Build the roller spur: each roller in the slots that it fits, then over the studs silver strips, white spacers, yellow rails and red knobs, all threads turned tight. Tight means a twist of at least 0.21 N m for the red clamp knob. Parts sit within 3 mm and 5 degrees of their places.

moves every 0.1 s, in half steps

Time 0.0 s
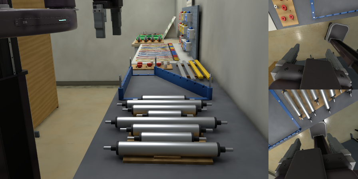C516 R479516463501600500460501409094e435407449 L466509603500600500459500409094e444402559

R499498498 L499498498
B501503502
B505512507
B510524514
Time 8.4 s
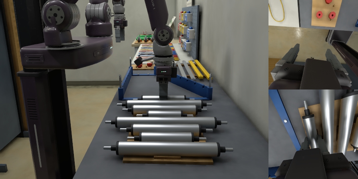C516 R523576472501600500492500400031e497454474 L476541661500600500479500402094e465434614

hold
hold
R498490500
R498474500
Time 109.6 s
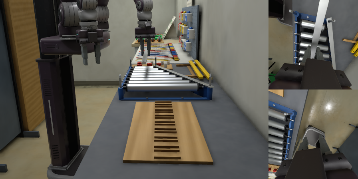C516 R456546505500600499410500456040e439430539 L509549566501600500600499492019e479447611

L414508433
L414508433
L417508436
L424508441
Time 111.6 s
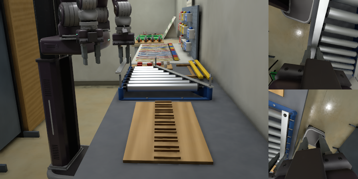C516 R456546505501600499410500456040e439430539 L486554544500600499600500492019e467454597

L510514501
L501512502
L500506502
L499502504
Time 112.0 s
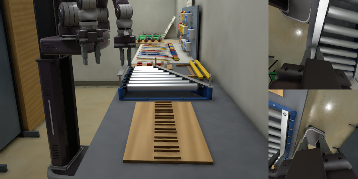C516 R456546505501600499410500456040e439430539 L487556544500600499600500492019e468456596

L499500504
hold
L498498501
hold
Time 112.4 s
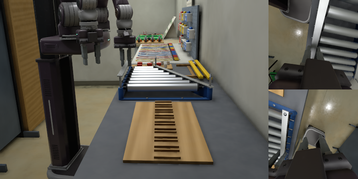C516 R456546505501600499410500456040e439430539 L487557544500600499600500492019e468456596

hold
L500506502
L500514502
L500514502
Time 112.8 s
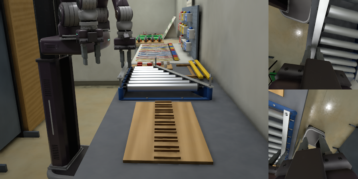C516 R456546505501600499410500456040e439430539 L487559544500600500600500492019e468458595

L500506502
hold
L500500502
hold
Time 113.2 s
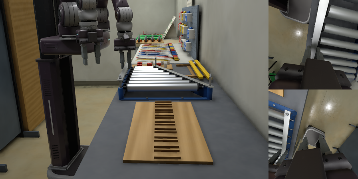C516 R456546505501600499410500456040e439430539 L487559544500600500600500492019e468458594

hold
L498498501
L496496501
hold
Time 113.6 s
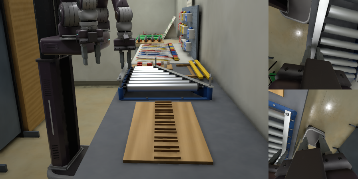C516 R456546505501600499410500456040e439430539 L487559544500600500600500491019e468458594

L498496500
L500496498
hold
L501498502
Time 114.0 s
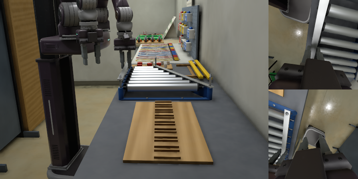C516 R456546505501600499410500456040e439430539 L487559543500600500600500492019e468458594

L503498505
L500498506
L499496506
L497496505
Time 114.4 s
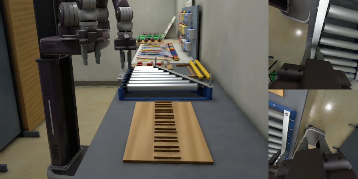C516 R456546505501600499410500456040e439430539 L488559544500600499600500492019e469458595

L495496505
L495498505
L495498503
L498500501
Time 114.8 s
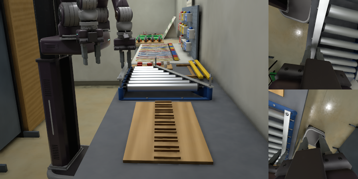C516 R456546505501600499410500456040e439430539 L487559544500600499600499491019e468458595

L500502502
L500502502
hold
hold
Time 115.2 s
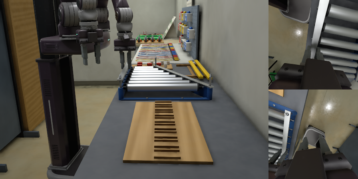C516 R456546505501600499410500456040e439430539 L487560544500600499600500492019e469458595

hold
L500508502
L500522502
L500528502
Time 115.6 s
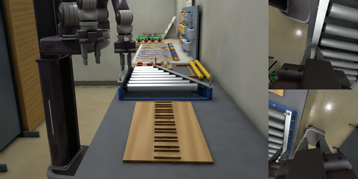C516 R456546505501600499410500456040e439430539 L487563544500600499600500492019e469460594

L500526502
L500518502
L497510503
L498504501
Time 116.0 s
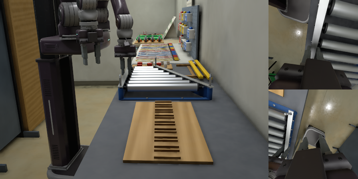C516 R456546505501600499410500456040e439430539 L487567544500600499600500492019e469463592

L500502502
hold
hold
L500498502500500500510
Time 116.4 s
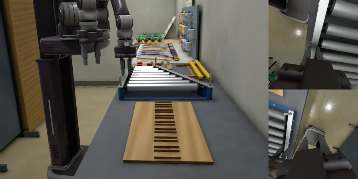C516 R456546505501600499410500456040e439430539 L487567544500600499600500492019e469463592

L500498502500500500507
hold
hold
L499496504
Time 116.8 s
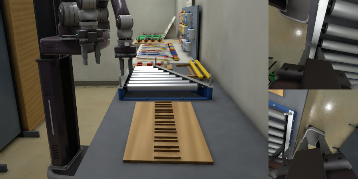C516 R456546505501600499410500456040e439430539 L487567544500600499600500492026e469463592

L500484506
L502470515500500500504
L509468537
L518472560
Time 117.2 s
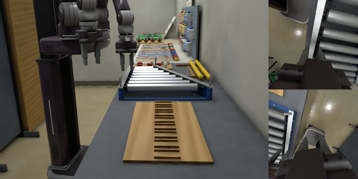C516 R456546505501600499410500456040e439430539 L489562549500600499600500492030e470458596

L524482583
L529490596
L531496603
L531500603
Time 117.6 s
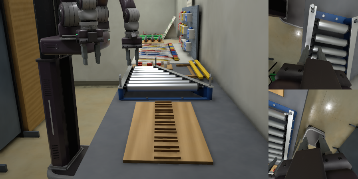C516 R456546505501600499410500456040e439430539 L496560569500600498600500492030e473450606

L531500603
Re500500502 L531500605e525474546
L531500605
L531500603
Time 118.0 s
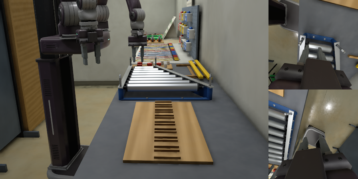C516 R456546505501600499410500456040e438430539 L503561591500600498600500492030e479444617

L533502603
L533500605
L531500605
L531500603
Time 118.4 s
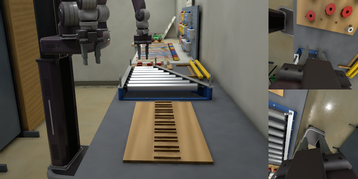C516 R456546505501600499410500456040e438430539 L510561610500600498600500492030e484442629

L531500603
L531502605
L533502605
L533500603
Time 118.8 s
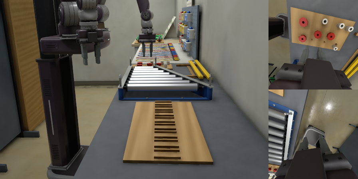C516 R456546505501600499410500456040e438430539 L518561634500600498600500492030e489441642

L531500599
L527502589
L521504571
L517504554
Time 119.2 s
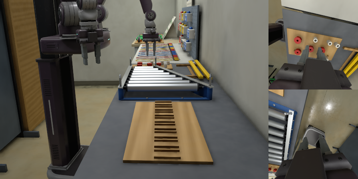C516 R456546505501600499410500456040e438430539 L523562651500600499600500492030e493442653

L510506535
L506506518
L502506507
hold
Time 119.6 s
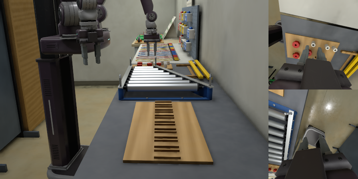C516 R456546505501600499410500456040e438430539 L525564655500600500600500492030e494443656

hold
hold
hold
hold
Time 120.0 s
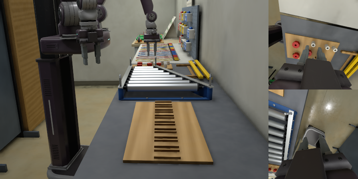C516 R456546505501600499410500456040e438430539 L525564655500600500600500492030e494444656

L498500500
hold
hold
hold
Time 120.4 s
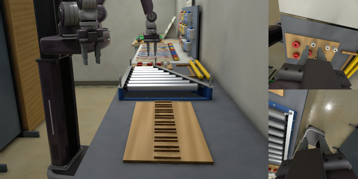C516 R456546505501600499410500456040e438430539 L524564655500600500600500492030e494444655

L500514500
L500530500
L498544500
L498548500
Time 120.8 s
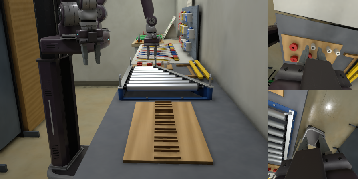C516 R456546505501600499410500456040e439430539 L524571654500600500600500492030e498448655

L498538500
L500524500
L498512501
L498504501
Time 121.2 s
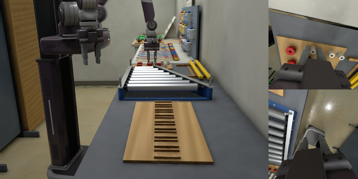C516 R456546505501600499410500456040e439430539 L525576654500600500600500492030e502453655

hold
hold
L500500500
hold
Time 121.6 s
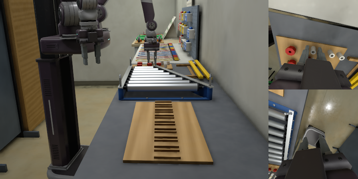C516 R456546505501600499410500456040e438430539 L525576654500600500600500492030e502453655

L500498502500500500470
L498498501
hold
hold
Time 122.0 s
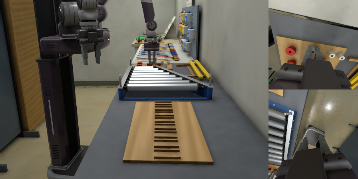C516 R456546505501600499410500456040e438430539 L525576654500600500600500492016e502453655

L500496500
L500482494
L498468483
L500460461
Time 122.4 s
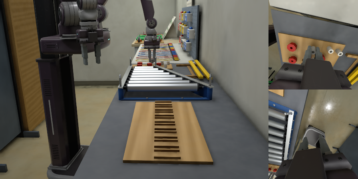C516 R456546505501600499410500456040e439430539 L525572652501600500600499492016e500450654

L500456436
L501456414
L501456401
L502456395
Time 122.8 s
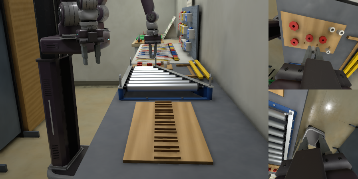C516 R456546505500600499410500456040e439430539 L525562633501600501600499492016e494444643

L502456395
L502456395
L502458395
L502458397
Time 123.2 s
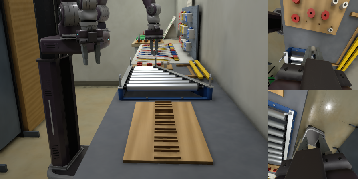C516 R456546505501600499410500456040e439430539 L525553610501600501600499492016e489441632

L501460405
L501468422
L501476440
L500484461
